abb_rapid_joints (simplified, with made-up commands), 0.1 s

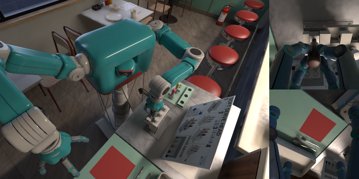R joints -7 136 8 97 -45 83 99, 359 -477 1199, 0 0 -100, 0 100 0, 126, tips 0 -73 123, 72 0 123, 0 72 123, -72 0 123. L joints 92 13 -68 85 -91 95 -125, 379 -67 1041, 0 0 -100, -82 57 0, 16, tips 0 14 123, 14 0 123, 0 -16 123, -16 0 123. Torso joints 492. Base. Camera 578 -403 1699, -44 43 -79, 66 75 4
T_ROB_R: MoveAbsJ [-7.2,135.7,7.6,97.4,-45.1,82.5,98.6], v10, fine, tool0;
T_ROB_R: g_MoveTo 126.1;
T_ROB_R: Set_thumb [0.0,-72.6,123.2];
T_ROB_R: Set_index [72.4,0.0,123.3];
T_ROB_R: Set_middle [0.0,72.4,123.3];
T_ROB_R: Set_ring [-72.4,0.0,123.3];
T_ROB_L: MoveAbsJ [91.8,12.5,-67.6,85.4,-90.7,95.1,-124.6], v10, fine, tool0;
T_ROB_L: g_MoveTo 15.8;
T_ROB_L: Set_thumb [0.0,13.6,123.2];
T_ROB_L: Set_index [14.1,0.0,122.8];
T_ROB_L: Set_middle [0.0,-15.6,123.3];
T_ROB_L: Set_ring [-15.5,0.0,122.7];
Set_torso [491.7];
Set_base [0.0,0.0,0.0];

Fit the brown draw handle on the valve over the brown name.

T_ROB_R: MoveAbsJ [-7.3,135.7,7.6,97.4,-45.0,82.5,98.6], v10, fine, tool0;
T_ROB_L: MoveAbsJ [91.8,12.6,-67.6,85.6,-90.7,95.1,-124.5], v10, fine, tool0;
T_ROB_L: g_MoveTo 19.3;
T_ROB_L: Set_thumb [0.0,16.2,123.2];
T_ROB_L: Set_index [16.6,0.0,122.8];
T_ROB_L: Set_middle [0.0,-18.1,123.3];
T_ROB_L: Set_ring [-18.1,0.0,122.7];
Set_base [0.1,0.0,0.0];
